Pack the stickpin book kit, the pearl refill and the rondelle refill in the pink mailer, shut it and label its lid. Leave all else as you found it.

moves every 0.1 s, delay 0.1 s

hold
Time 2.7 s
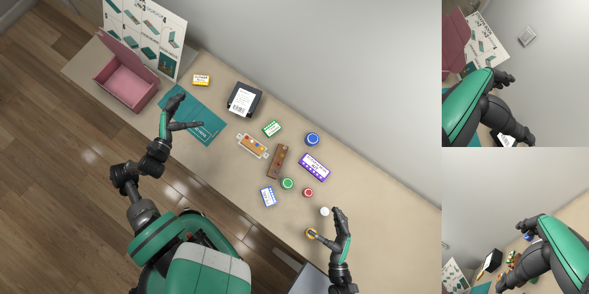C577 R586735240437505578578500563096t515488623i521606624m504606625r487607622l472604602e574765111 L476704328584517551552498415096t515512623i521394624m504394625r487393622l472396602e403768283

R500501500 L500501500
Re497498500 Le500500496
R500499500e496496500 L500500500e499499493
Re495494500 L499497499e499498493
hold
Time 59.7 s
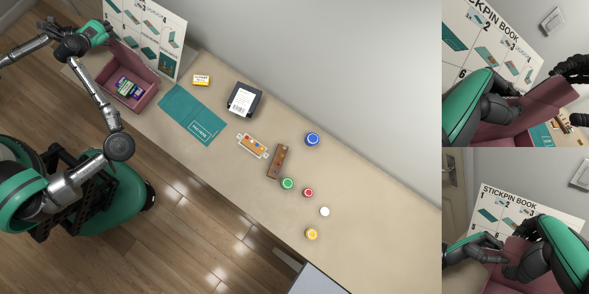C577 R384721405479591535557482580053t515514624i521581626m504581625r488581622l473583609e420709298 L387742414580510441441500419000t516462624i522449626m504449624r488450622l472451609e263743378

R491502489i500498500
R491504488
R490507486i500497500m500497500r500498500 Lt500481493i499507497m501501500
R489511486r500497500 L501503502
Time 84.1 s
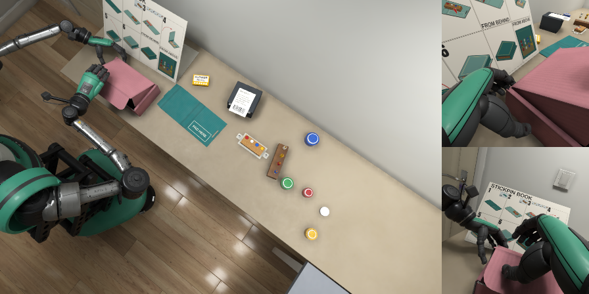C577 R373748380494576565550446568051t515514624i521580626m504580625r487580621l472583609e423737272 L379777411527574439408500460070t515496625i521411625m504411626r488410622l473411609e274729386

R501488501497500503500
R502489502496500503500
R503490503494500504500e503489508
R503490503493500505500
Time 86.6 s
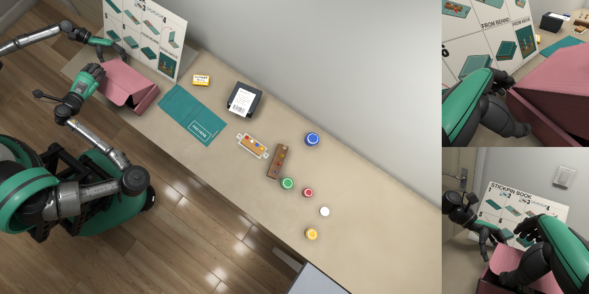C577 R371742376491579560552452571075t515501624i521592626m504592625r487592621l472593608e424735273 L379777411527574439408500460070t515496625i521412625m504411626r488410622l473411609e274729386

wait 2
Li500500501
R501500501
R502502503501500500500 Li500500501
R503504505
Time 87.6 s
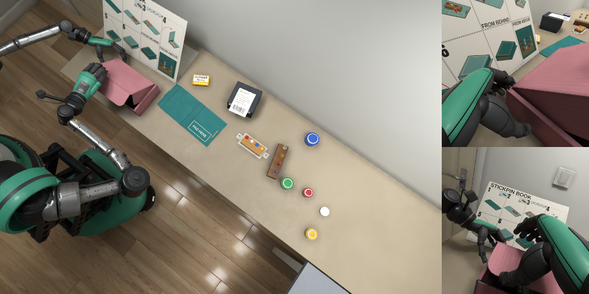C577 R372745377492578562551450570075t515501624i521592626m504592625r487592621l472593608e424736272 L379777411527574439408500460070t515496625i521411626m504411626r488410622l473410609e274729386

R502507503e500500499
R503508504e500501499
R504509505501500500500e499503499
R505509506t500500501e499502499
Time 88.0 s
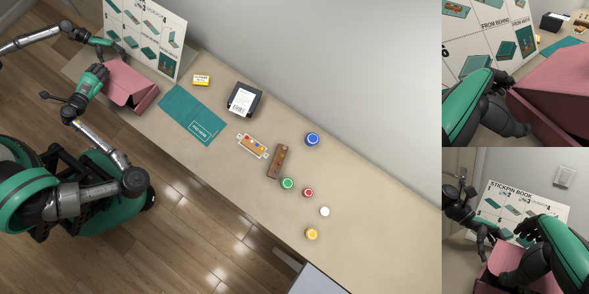C577 R373748379493578562551449570076t515501624i521592626m504592625r487592621l472593608e424736272 L379777410527574439408500460070t515496625i521411626m504411626r488410622l473410609e274729386

R505509506
R505509507
R506509508t499502500
R506508509499501501500
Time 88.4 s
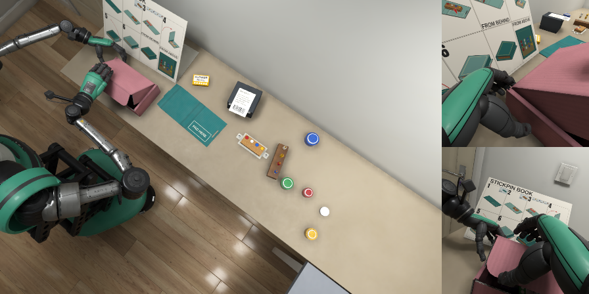C577 R375751381493578563551449569077t516500625i521592626m504592625r487592621l472593608e424737271 L379777411527574439408500460070t515496625i521411626m504411626r488410622l473410609e274729386

R506507508498501502500
R506506508497500502500t499503500
R506506507496500502500
R504505506497500502500
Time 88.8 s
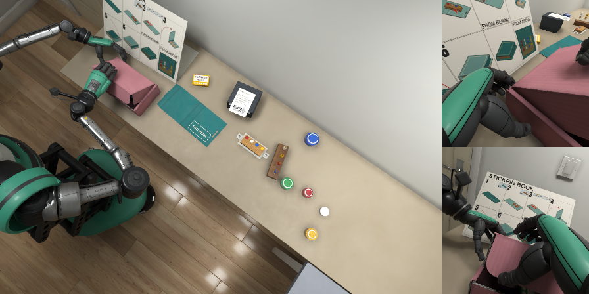C577 R377754384492579561552452570077t516500624i521592626m504592625r487592621l472593608e423737272 L379777411527574439408500460071t515496625i521410626m504411626r488410622l473410609e274729386

Rt499503500
hold
Rt498503500 Li500501500
hold
R501500501499500501500 Li500502500
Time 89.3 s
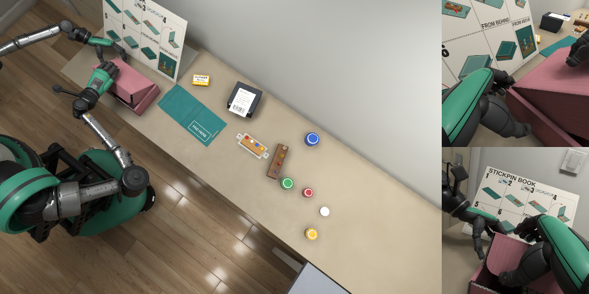C577 R378756385490581558553455572076t515501624i521592626m504592625r487592621l472593608e423737273 L379777411527574439408500460071t515496625i521410626m504411626r488410622l473410609e274729386

R503504503491500506500 Li500502500
R504507506484500512500e503487512 Li500502499
R504508506482500513500
R504508505484500512500
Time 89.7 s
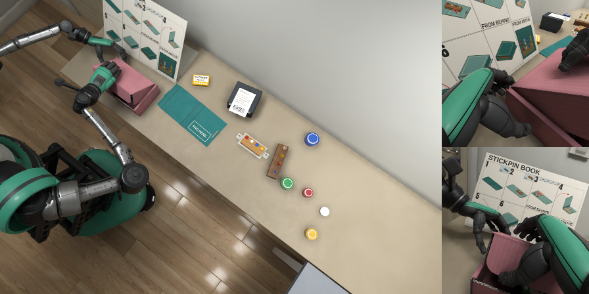C577 R379758386481587546557471577075t515502624i521592626m504592625r487592621l472593608e424735275 L379777410527574439408500460071t515496625i521410625m504411626r488410622l473410609e274729386

R503507503489500508500
R502507502493500505500t499503501r500499501
R502508502496500503500r500498501 Li501502501
R502509502497500502500m500499500
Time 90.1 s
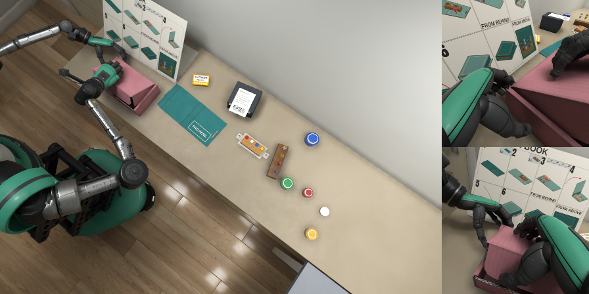C577 R379759387473590535559487580079t514499624i521592626m504593625r488595621l472593608e424732279 L379777410527574439408500460071t515496625i521410624m504411626r488410622l473410609e274729386

R501510501t501504501m500499500r499498501l500499500 Li501503501
R500510501500500500500t501510501i500498500m500498500l500497501
R500511500501500500500i500497500
R499510499501500500500r499498500l499501500
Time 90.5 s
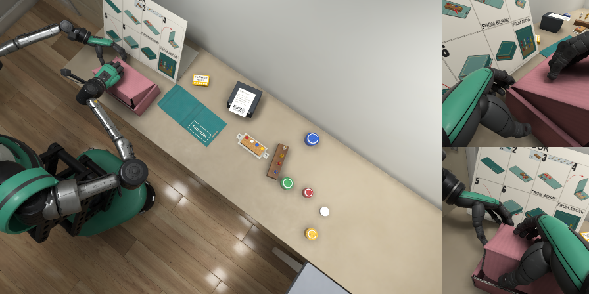C577 R380761388473590535559486580080t514498624i521591626m505594625r488596621l473589609e423733279 L378777411527574439409500460071t515496625i521410625m504411626r488410622l473410609e274729386

R499511498500500500500m499497500 L500500500
R498511498500500500500
R498511497m499497501 Li500504501
R497510495498500502500
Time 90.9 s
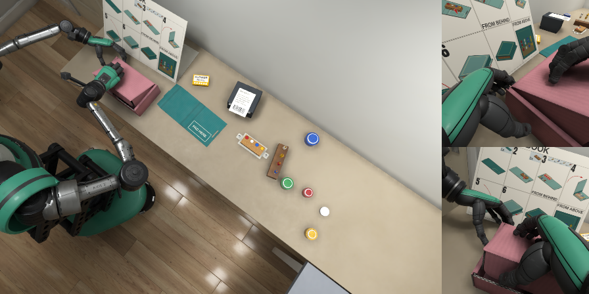C577 R379763387475589538558483580077t514500625i521589626m505594624r488597621l472591609e423734278 L378777411527574439409500460071t515496625i521410625m504411626r488410622l473410609e274729386

R496509494496500503500 Li500504500
R495509494495501504500r499497501
R495509493494501505500i500499500l500499500
R494509493493500506500t501509500r499496501
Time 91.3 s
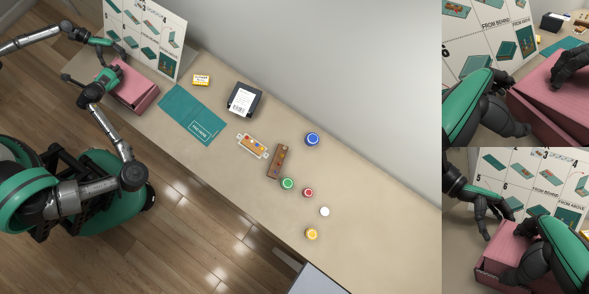C577 R378764385474590535559486580077t514501625i521589626m505598625r489600621l472591609e423735277 L379777411527574439408500460070t515496625i521412625m504411626r488410622l473410609e274729386

R495509494491500507500t501509500i500498500m499492500r499496501l500499500
R496508496490500507500t501510500i500497500r499496501l500499500e500495505 Li500501500
R498508497490500507500t501507500m500492500l500498501
R499506499492500507500t500493500i500504500m501500500r499489501l500504499 Li500498500
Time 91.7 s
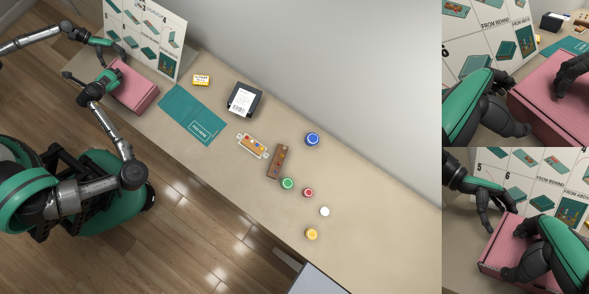C577 R377766383467591526559498581063t515511625i521587626m504590625r489602620l472589609e423734278 L379777411527574439408500460069t515496625i521413625m504411626r488410622l473410609e274729386

R499508499492500506500t500490500i500506500m500503500r498488502l500505498
R498510499493500505500r498486502 Li500498500
R497511498r497485502
R497512498496500504500r497483502
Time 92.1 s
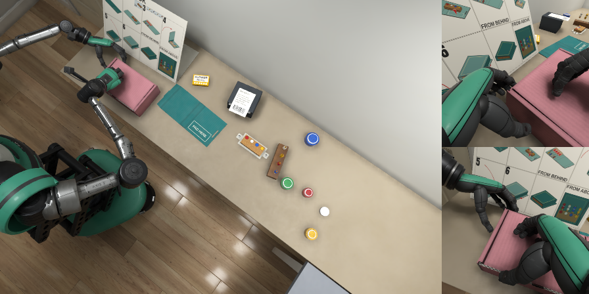C577 R377766383463591521559505580074t515502625i521592626m504592625r491603619l473591608e423732280 L378776410527574439408500460070t515496625i521411625m504411626r488410622l473410609e274729386

Rr497482502
Rr497481502
Rr496480503
R497505497t500504500i500495500m500494500r496486503l499495501 L498494503t500497500i500505500m500505500r500504500l500504500
R499492496497500503500t500509500i500490500m500489500r497483502l499495501 L495483507l500504500
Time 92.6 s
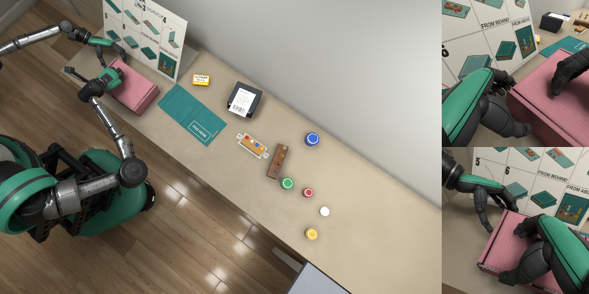C577 R377766384463591521559505581075t515502625i521592626m504592625r490601619l473590609e423732280 L378777410527574439408500460070t515496625i521411625m504411626r488410622l473411609e274729386

R512482495499500501500t500507500i500496500m500498500r497487502l499498500 L486474509505500498500t500497500m500505500r500504500l499502500
R533476495505499496500t500509500i500496500m500498500r499491500l499500499 L474470506512502493500t500497500i500505500m500505500r500504500l499498499
R548477492509498493500t501522497i500489499m500494499r500495500l499501498e518485469 L464472502518503489500t500497500i500505500m500505500r500505500l499497498
R554479490511498491500t499499500i500499500m500498500r500498500l499506498e517485463 L459475498520504488500t500497500i500505500m500505500r500505500l499496498
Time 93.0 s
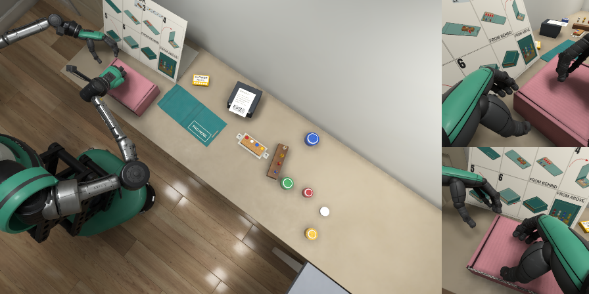C577 R385759382466591523558501581058t515512625i521584626m504586625r487584621l473582611e425730277 L371767414531579446408509462059t515492625i521418625m504418626r488416622l473417611e267726387

R555481490511498490500t499499500i500499500m500499500r500499500l499502498e514487462 L458478497521505487500t500497500i500505500m500506500r500505500l499492498
R556482490511498490500t499491500m500500501l500500499e510489462 L459479497522505487500t500496500i500505500m500506500r500505500
R555487487512498490500t500497500r500499500e508490460 L463483498519504488500t500496500i500505500m500506500r500505500
R555489483513498489500m500499500e506489456 L471486498515503491500t500496500i500505500m500506500r500505500
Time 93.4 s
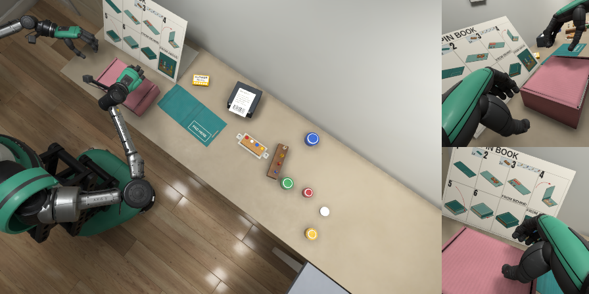C577 R408752379477590537555481582053t515514624i521581625m504582626r487582621l473584609e431725262 L356758413542585469410535474049t515488625i521424626m504425626r488422622l472411609e245723382

R554495477513498488500 L482492499509503494500t500495500i500505500m500506500r500505500
R553499473513498488500 L492496499i500505500m500506500r500506500
R550506469513498489500 Lt500495500i500505500m500506500r500506500
R548510465514498489500 L500500500500500500500t500495500i500506500m500506500r500506500
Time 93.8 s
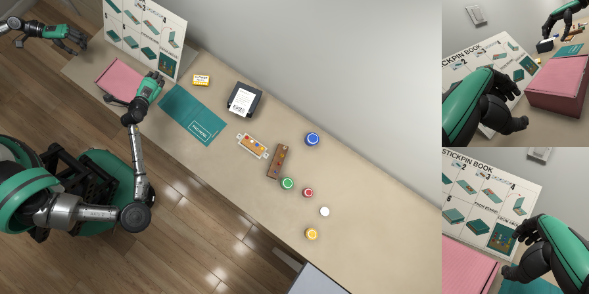C577 R430750370490585552547458577054t515512625i521581625m504582625r487582621l473584609e433720243 L349755413548585478412544481037t515483625i521430626m504432626r488429622l472410609e235720378

R541512466513498489500 Lt500495500i500506500m500506500r499506500
R533511470510498491500 Lt500495500i500506500m500506500r499506500
R527510475509499492500 Lt500495500i500506500m500506500r500506500
R524509479508499494500 Lt500494500i500506500m500506500r500506500
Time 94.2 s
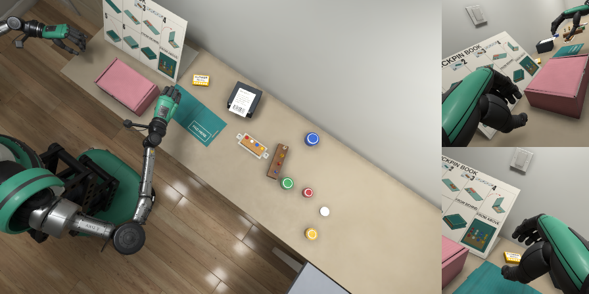C577 R446753358499576565538440570054t515512625i521581625m504582625r487582621l473584609e429719227 L349755413548585478412544481024t515477625i521438626m504440626r487437622l472410609e235720378

R520510481506499495500 Lt500494500i500506500m500506500r500506500
R516506486504499496500 Lt500494500i500506500m500506500r500506500
R509504492 Lt500494500i500506500m500505500r500506499
L500500500t500494499i500506499m500503499r500506499
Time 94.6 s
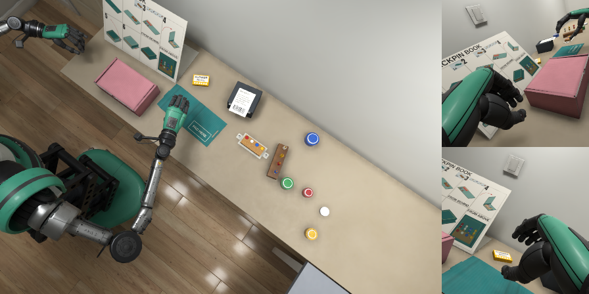C577 R453756351503570571533432566054t515512625i521581625m504582625r487582621l473584609e424725221 L349755413548585478412544481009t515470625i521445626m504447626r487444622l472410609e235720378

Lt500494499
Lt500495500i500502500
hold
Lt499497500
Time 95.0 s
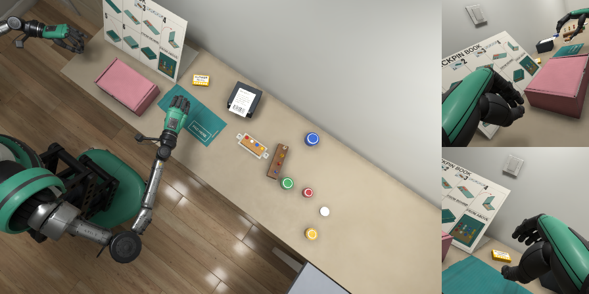C577 R453756351504570571533432566054t515512625i521581625m504582625r487582621l473584609e424726221 L349755413548585478412544481000t516464624i521449626m504449625r487449621l472410609e235720378

Lt499495500 B502498500
Lt500495500 B508494501
Lt500495500 B516486502
Lt501493497i499505498m500502499 B525479503
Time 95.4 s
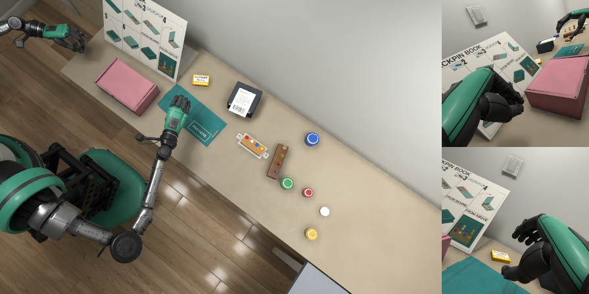C577 R455755352504570571532432566054t515512625i521581625m504582625r487582621l473584609e425726221 L351755414548585478413545481000t515460625i521449626m504449625r487449621l472410609e236720378

Lt501489495i499507497m500503499 B533472503
Lt501497498i500503498m500501499 B538469503
Lt501497499i500503499 B538468504
B536470504
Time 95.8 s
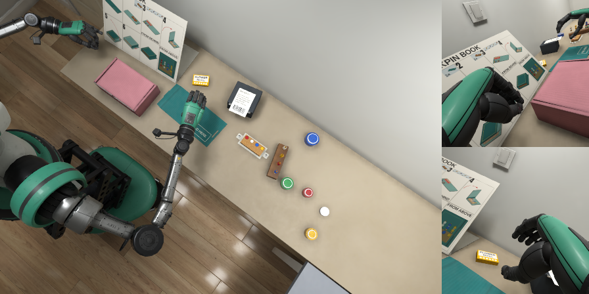C577 R472756357503570571532432566054t515512625i521581625m504582625r487582621l473584609e441726226 L367755418548585478413544480000t515459624i521449625m504450624r487449621l472410609e251720381

Lm500501500 B531473503
B525479502
B516487502
B507494501
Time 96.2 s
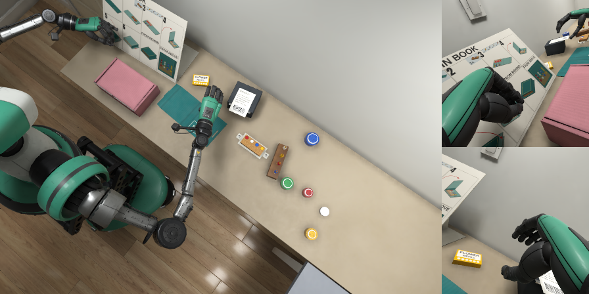C577 R487757362502570571532432566054t515512625i521581625m504582625r487582621l473584609e458726231 L382755422548585478413544480000t515459624i521449626m504450625r487449621l472410609e266720385

hold
hold
hold
hold
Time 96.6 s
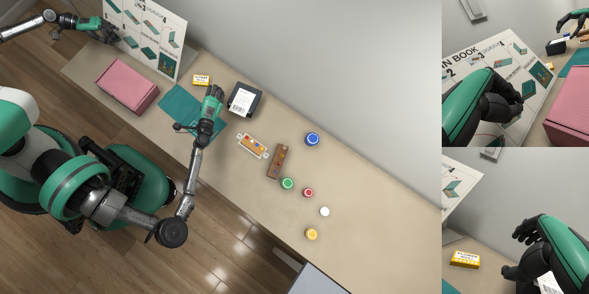C577 R486756362502570571531432566054t515512625i521581625m504582625r487582621l473584609e460726232 L381755422548585479413545480000t515459624i521449626m504451625r487449621l472410609e268720385

hold
hold
hold
R501499498 L499501498501500499500
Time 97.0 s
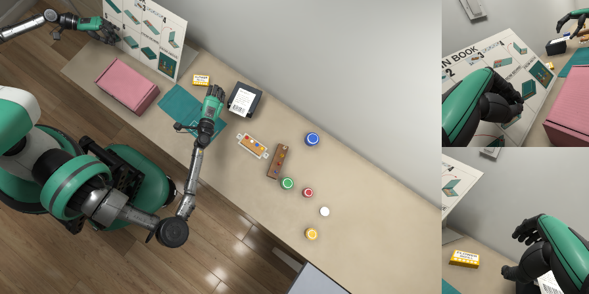C577 R487756362502570571531432566054t515512625i521581625m504582625r487582621l473584609e460726231 L382755423548585478413544480000t515459624i521449626m504451625r487449621l472410609e268720385

R511502491 L499512491505501497500
R524506481 L498522481509502495500
R536509472501500499500 L496518469515503492500
R543510466 L495505462518504489500
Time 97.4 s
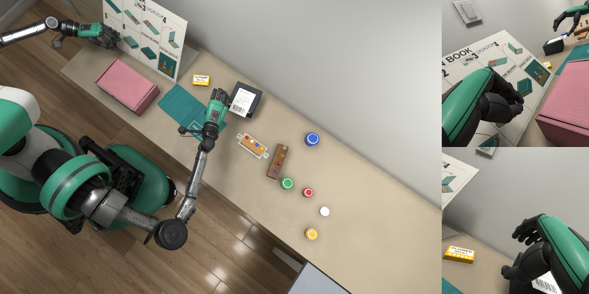C577 R493758358502570571531432566054t515512625i521581625m504582625r487582621l473584609e459725230 L382761418552584485415550485000t515459624i521449626m504451625r487449621l472410609e266721383

R546511463 L495493466516504490500
R544510465 L497488476512503493500
R535509473 L499490489
R524506482501500499500 L500496497502501499500
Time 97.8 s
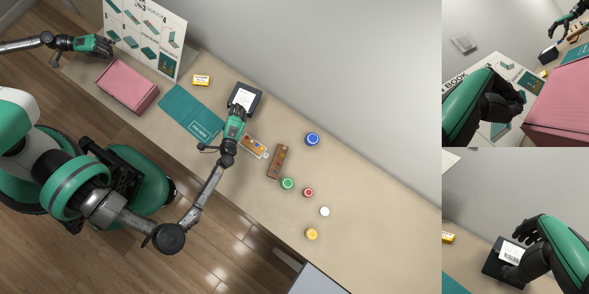C577 R511762344503569572531431566054t515512625i521581625m504582625r487582621l473584609e458725227 L380758406561579499421561501000t515459624i521449626m504451625r487449621l472410609e258719377

R512503491 L500499500
hold
hold
R500500500
hold
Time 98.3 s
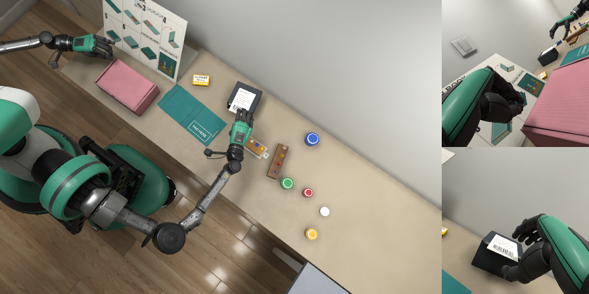C577 R515763341503569573530430565054t515512625i521581625m504582625r487582621l473584609e458726227 L380757406561579499421561501000t515459624i521449626m504451625r487449621l472410609e257719377

R499503500503500499500t500505500i500495500m500495500r500495500l500494500
R496508500509500496500
R495513500514500493500i500495500m500495500r500495500l500494500
R495514500517501492500t500504500i500495500m500495500r500495500l500495500
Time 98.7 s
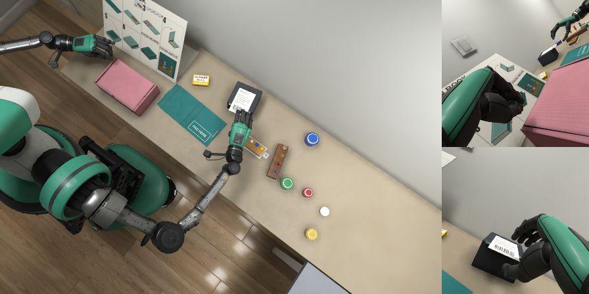C577 R514765341505563577528424560046t515516625i521577626m504577625r487578622l473579609e456730228 L380757406561579499421561501000t515459624i521449626m504451625r487449621l472410609e257719377

R497514504516501493500t500504500i500495500m500495500r500495500l500494500
R501512512513500494500t500504500i501495500m500495500r500495500l500495500
R505507518508500496500t500505500i501494500m500495500r500495500l500495500
R507502520504500498500t500505500i500495500m500495500r500495500l500495500
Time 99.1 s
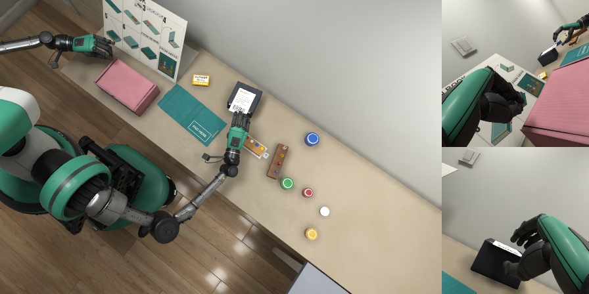C577 R514769344511545589520412543036t515520625i521571626m504572625r487572622l473572609e448747235 L380757406561579499421561501000t515459624i521449626m504451625r487449621l472410609e257719377

R506500515t500505500i500494500m500495500r500495500l500495500
Rt500505500i500494500m500495500r500495500l500495500
R501500501t500505500i500494500m500495500r500495500l500496500
Rt500506500i500494500m500495500r500495500l500495500
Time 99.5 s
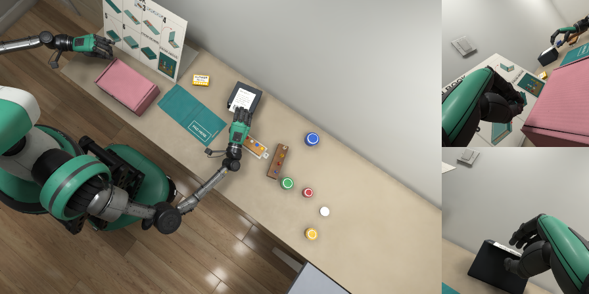C577 R516769349511543589519411541023t515526625i521563626m504565625r487565622l473566609e450750242 L380757406561579499421561501000t515459624i521449626m504451625r487449621l472410609e257719377

Rt500506500i500494500m500495500r500495500l500496500
Rt500506500i500494500m500495500r500495500l500496500
Rt500506500i500494500m500495500r500495500l500496500
Rt500506500i500494500m500495500r500495500l500496500
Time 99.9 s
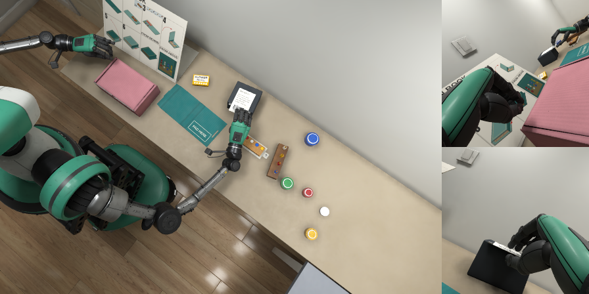C577 R516769349512544589519411541009t515533625i521556626m504559626r487559622l473561609e450750242 L380757406561579499421561501000t515459624i521449626m504451625r487449621l472410609e257719377

Rt500506500m500495500r500495500l500496500
Rt500506500m500495500r500495500l500496500
Rt500502499i500496499m500499500r500494500l500494500
R500500501t501513495i499491497m500498498r500498499l500493500
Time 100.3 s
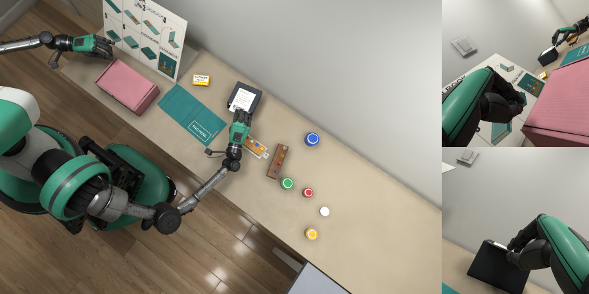C577 R516769349512543589519411541001t515537626i521552626m504554626r487554622l473556609e450750242 L380757406561579499421561501000t515459624i521449626m504451625r487449621l472410609e257719377

Rt502523489i498486494m500495496r501496498 Lt501497499i500503499
Rt503530486i498484493m500493496r501495498
Rm500494497r501495498
R500500500t504526488i499483492m500493497 Li499503499
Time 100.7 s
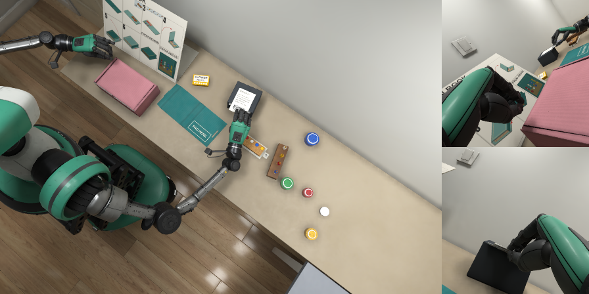C577 R516769349512543589519411541000t515541624i520551626m504553625r487553622l473550609e450750242 L380757406561579499421561501000t515459624i522449626m504451625r487449621l472410609e257719377

R500492500r501495498
R501481500
R501469502499500501500m501495498
R501462503497500502500 Lt501496499
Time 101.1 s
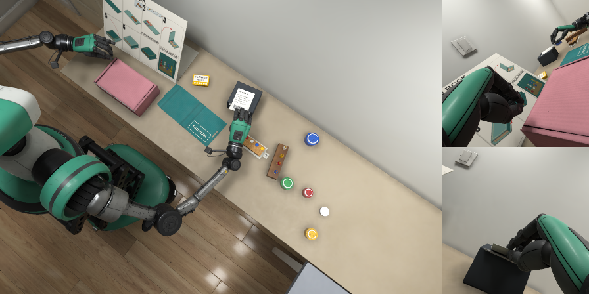C577 R517764349512544589519411541000t515541624i523550625m503553625r488550621l473549609e450748241 L381757406561579499421561501000t515459624i521449626m504451625r487449621l472410609e257719377

R500457507495500503500
R497455510494500503500m501493496
R482462513495501502500
R463474514496502502500 Lt500497499
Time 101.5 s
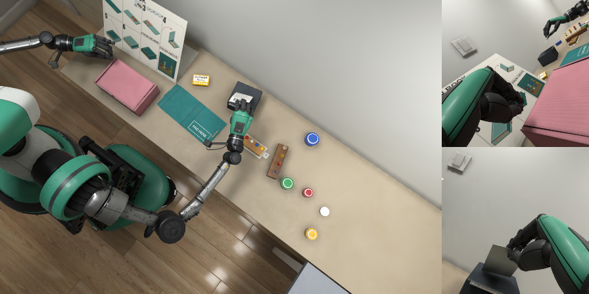C577 R516748352510550586522415547000t516542623i523550626m505553625r488548620l473549609e456738235 L381757406561579499421561501000t515459624i521449626m504451625r487449621l472410609e257719377

R448488515497502501500
R442494514499502500500
R440499514500502500500 Lt501497499
R440501514500503500500 Li500502499
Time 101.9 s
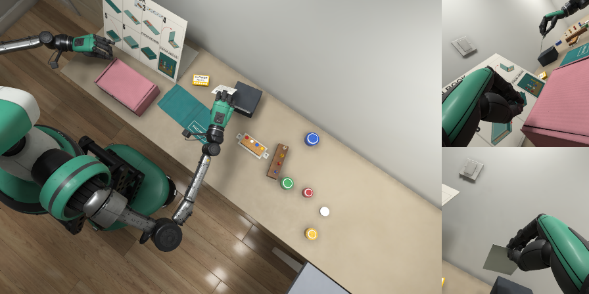C577 R495743358512553584525417549000t516542623i523550626m505553625r488548620l473549609e453737229 L380757406561579499421561501000t514459624i521449626m504451625r487449621l472410609e257719377

R440500515
R440500515500502500500e481525504
R440500515500502501500 Lt501496499i500503499
R440501514500502501500
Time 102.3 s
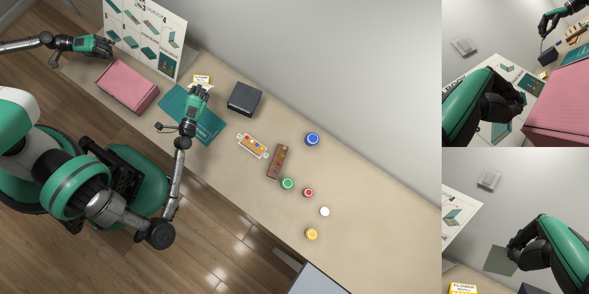C577 R472743364515553583527417548000t516542623i523550626m505553625r488548620l473549609e445747229 L380757406561579499421561501000t515459624i521449626m504451625r487449621l472410609e257719377

R440501514500502500500
R440500515499502500500
R439500515499502500500
R439500515499502500500e467528524
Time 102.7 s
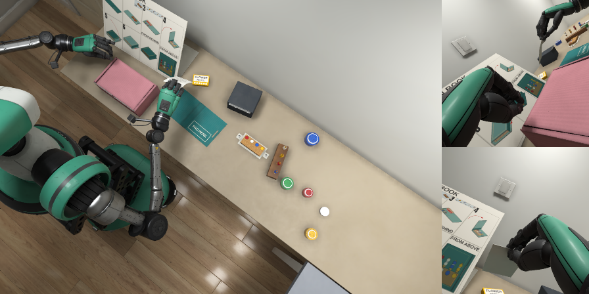C577 R448743370518554582529417548000t516542623i523550626m505553625r488548620l473549609e435759235 L380757406561579499421561501000t515459624i522449626m504451625r487449621l472410609e257719377

R440501514500502500500e461527525
R440500514500502501500e458524526
R439501514499502501500e453521526
R439500515499502500500t504523489i496482492e450516525
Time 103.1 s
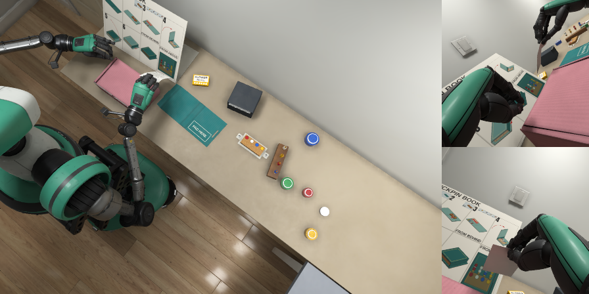C577 R424743375520554581531418547000t516542623i523550626m505553625r488548620l473549609e420770245 L380757406561579499421561501000t515459624i522449626m504451625r487449621l472410609e257719377

R441501515499502500500e459510524
R444500514500502500500e478505525
R456499510e496503523
R470499507500501500500e504501519
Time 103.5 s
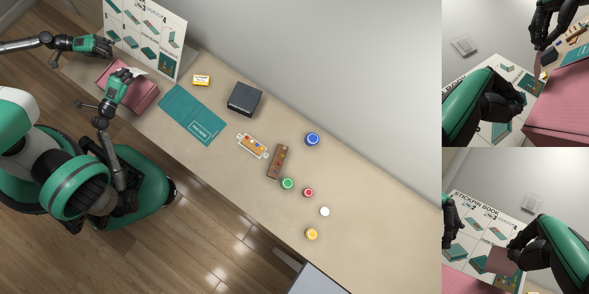C577 R401743381523555580533418547000t516542623i523550626m505553625r488548620l473549609e404774255 L380757406561579499421561501000t515459624i522449626m504451625r487449621l472410609e257719377

R485500503e504500511
hold
hold
hold
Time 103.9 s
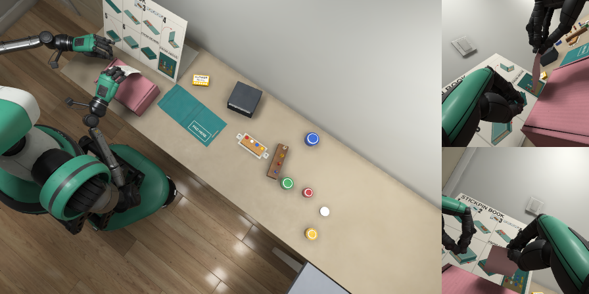C577 R395743382524555580533418547000t516542623i523550626m505553625r488548620l473549609e405775260 L380757406561579499421561501000t515459624i522449626m504451625r487449621l472410609e257719377

hold
hold
R499506501e504500500
R498511501e507499499
R497514499e506499496
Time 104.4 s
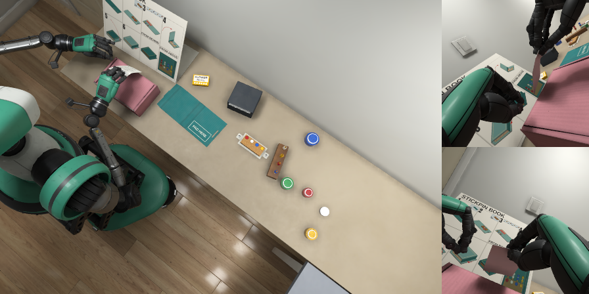C577 R395745382524555580533418547000t516542623i523550626m505553625r488548620l473549609e405775260 L380757406561579499421561501000t515459624i522449626m504451625r487449621l472410609e257719377

R496513496
R493514491501500500500
R492515488502500499500 L502500499
R491518487503500498500 L509501492
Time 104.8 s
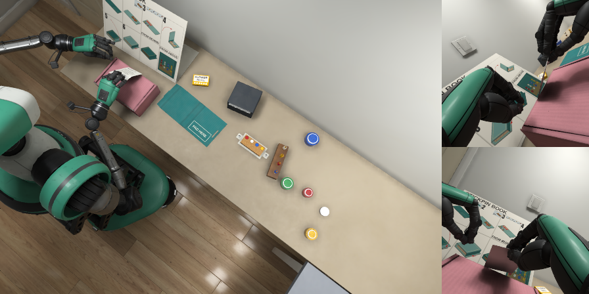C577 R393750380524554581533418546000t516542623i523550626m505553625r488548620l473549609e407774257 L380757406561579499421561501000t515459624i522449626m504451625r487449621l472410609e257719377

R491520488503500497500 L518503484
R492520489503500497500 L526505476
R494517491503500498500 L530507473
R495515493502500499500 L532507472
